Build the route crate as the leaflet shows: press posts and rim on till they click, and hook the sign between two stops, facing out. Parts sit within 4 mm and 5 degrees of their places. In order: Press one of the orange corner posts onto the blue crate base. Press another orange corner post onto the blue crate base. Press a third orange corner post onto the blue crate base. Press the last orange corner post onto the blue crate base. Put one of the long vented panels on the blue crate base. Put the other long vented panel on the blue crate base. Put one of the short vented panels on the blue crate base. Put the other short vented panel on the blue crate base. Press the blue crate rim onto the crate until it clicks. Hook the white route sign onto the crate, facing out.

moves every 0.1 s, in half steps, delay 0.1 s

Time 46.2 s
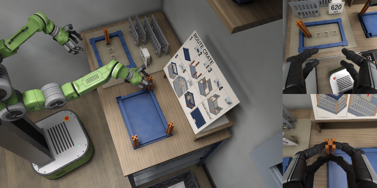C561 R505783423561576520533498406016t518485645i518517645m482505642r482496641e399735375 L408763471556583510517500401059t518537647i518463647m482463647r482537647e307739440

R498504499
R499492498
R499484498
R498482499
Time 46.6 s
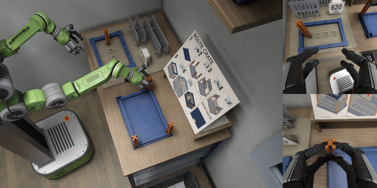C561 R505782423559578519533498406016t518485645i518517646m482505642r482496641e399735375 L409763471555583509517500401059t518537647i518463647m482463647r482537647e308739440

hold
R496490501
hold
hold
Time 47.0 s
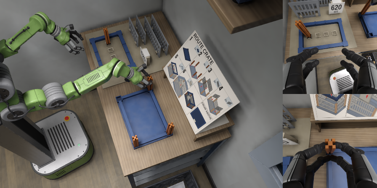C561 R505781423559579519533498406016t518485645i518517646m482505642r482496641e400734375 L409763471555583510517500401059t518537647i518463647m482463647r482537647e307739440

R499502502t500522489i500466482m500478487r500521487
R498508501t500508497i500488496m500492496r500508496
R498506499t500499500i500501500m500501500r500500501
Rr500499500
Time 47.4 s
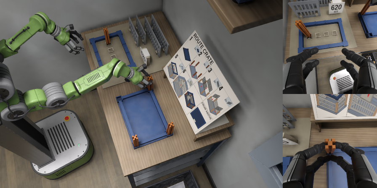C561 R505782423559579519533499406017t518484645i518517646m482506642r482496641e400734375 L409763471555583509517500401059t518537647i518463647m482463647r482537647e307739440

Rt500499500i500502500m500501500r500499500
R498496499t500499500i500502500m500501500r500498500
R498478499t500495500i500505500m500507501r500492501
R495456504500498500500t500487500i500511500m500517503r500482503
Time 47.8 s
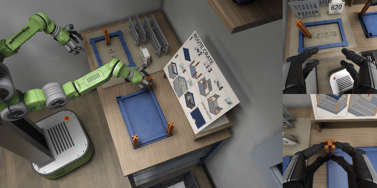C561 R505782423559579519533498406022t518482646i518520646m482509643r482493642e400734375 L409763471555583509517500401059t518537647i518463647m482463647r482537647e307739440

R481434520500488500500t500482500i500515500m500523503r500476503
R465424544500476500500i500512500m500521502r500478503
R444448571499460502500t500494500
R431482594497448503500m500507501r500492501
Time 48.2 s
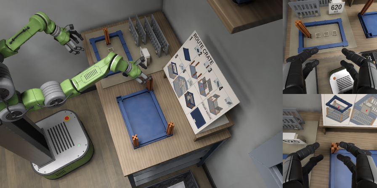C561 R501769428557578525541498409053t518465646i518533646m482530646r482471646e399731375 L409763471555583509517500401059t518537647i518463647m482463647r482537647e307739440

R425498603497444503500i500502500
R425500604499444502500
R425500604499444502500m500501500
R423500605499442502500
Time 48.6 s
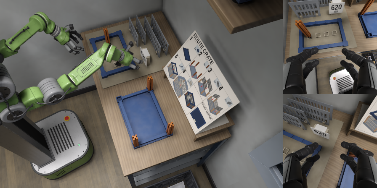C561 R486767450543580542573497432057t518464646i518537646m482536647r482463647e397730379 L409763471555583509517500401059t518537647i518463647m482463647r482537647e307739440

R423500605501442502500
R423502603499442504500
R423500605499442504500
R426498606499444502500
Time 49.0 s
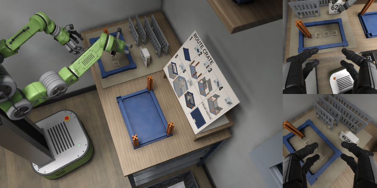C561 R469767473521581555595498468057t518463646i518537646m482537647r482463647e400727387 L409763471555583510517500401059t518537647i518463647m482463647r482537647e307739440

R426500606501444502500
R425500604501444502500
R431502594499448502500
R439504581499454502500
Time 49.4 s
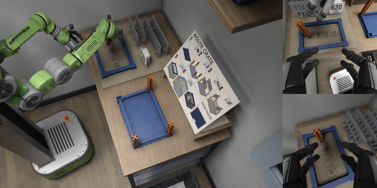C561 R453767496496582557600499509057t518463646i518537646m482537647r482463647e405720402 L409763471555583510517500401059t518537647i518463647m482463647r482537647e307739440

R457510557501468502500
R476514530502482499500
R488510510
R496502499
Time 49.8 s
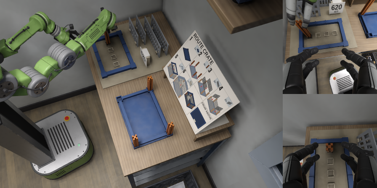C561 R443770510481582554594500533057t518463646i518537646m482537647r482463647e409712414 L409763472555583509517500401059t518537647i518463647m482463647r482537647e307739440

hold
hold
R501518496501500502500t500502501i500497500m500497500r500503500
R503536495t500508501i500492500m500492500r500508500
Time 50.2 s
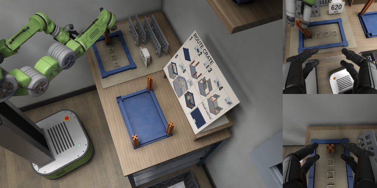C561 R443770510481582554594499534057t518463646i518537646m482537647r482463647e409712414 L409763471555583509517500401059t518537647i518463647m482463647r482537647e307739440

R501544496t500512500i500488500m500488500r500512500
R501540496500500500500t500512500i500488500m500488500r500512500
R498534494t500513500i500488500m500488500r500512500
R499520496t500512500i500488500m500488500r500512500
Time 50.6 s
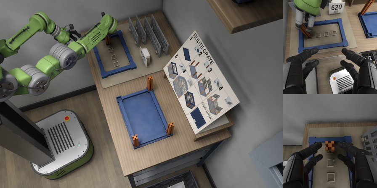C561 R443779510480582554594501534035t518475647i518526646m482526647r482474647e410714415 L409763472555583509517500401059t518537647i518463647m482463647r482537647e307739440

R499510498i500488500m500488500r500512500
Rt500501500i500501500m500494500r500506500
R497504497t500502499i500497499
Rt500514494i500481492m500485493r500515493
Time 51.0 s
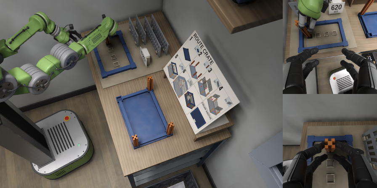C561 R443782510480582554594500534020t518483648i518519648m482514647r482487647e410715415 L409763471555583509517500401059t518537647i518463647m482463647r482537647e307739440

Rt500525488i500465482m500470482r500530482
Rt500532482i500456472m500463474r500537474
R499500496m500469478r500531478
hold
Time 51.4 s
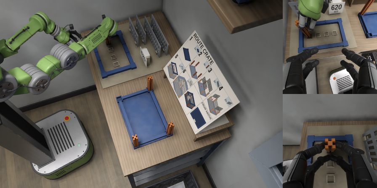C561 R443782509480582554594500534016t518486646i518518646m482505642r482495642e410715415 L409763472555583509517500401059t518537647i518463647m482463647r482537647e307739440

Ri500457473m500470479r500530479
hold
R499496498
R499478498e497504497 Le502498501
R500454494500502500500
R502440466500514500500
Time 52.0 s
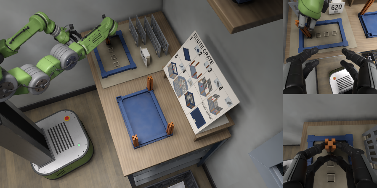C561 R443781509480582554594500534016t518486646i518518646m482505642r482495642e410716414 L409763472555583509517500401059t518537647i518463647m482463647r482537647e307739440

R505436434500526500500
R506456402500538500500
R509482380500548500500
R513500371501554502500
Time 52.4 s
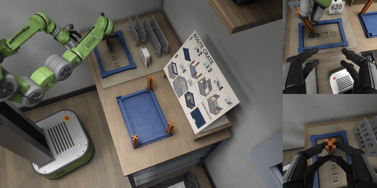C561 R445769497491582557599500516016t518486646i518518646m482505642r482495642e402722401 L409763472555583509517500401059t518537647i518463647m482463647r482537647e307739440

R515502372501556502500
R516504374498556501500
R514504376498556501500
R514504376498556501500
